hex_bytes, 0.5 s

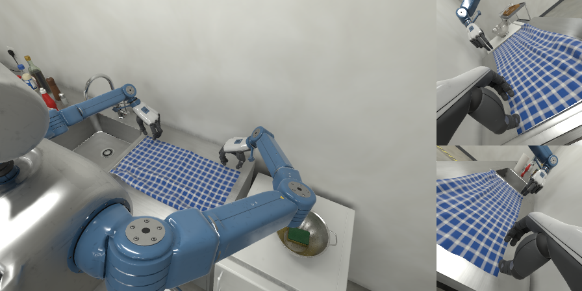R 106 1016 845, -1 100 2, -89 -2 45, 51, tips 21 30 177, 33 102 179, 9 102 178, -14 57 94, -30 55 85. L -376 1026 1067, 1 100 -2, -90 1 44, 50, tips 21 -31 176, 34 -102 178, 9 -102 177, -14 -57 94, -30 -55 85. Camera 1149, 2 72 69, 100 -3 0

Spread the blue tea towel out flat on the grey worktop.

823836A12800800800A198008008008008008008008008008008008008008008007D280C9C3800800800A23800800800800800800800800800800800800800800800
